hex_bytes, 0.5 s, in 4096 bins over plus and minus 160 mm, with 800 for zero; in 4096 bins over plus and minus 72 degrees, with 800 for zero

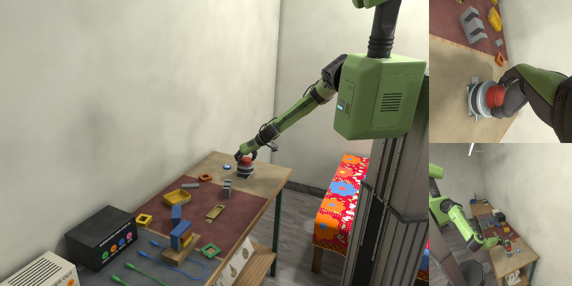R 152 730 1461, -7 88 47, -98 3 -19, 53, tips 15 12 124, 24 80 125, 7 80 125, -10 43 56. Camera 816, 0 40 92, 100 1 0

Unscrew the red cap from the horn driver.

8107EB7FA5EE7124C59B0805812800800800800800800800800800800
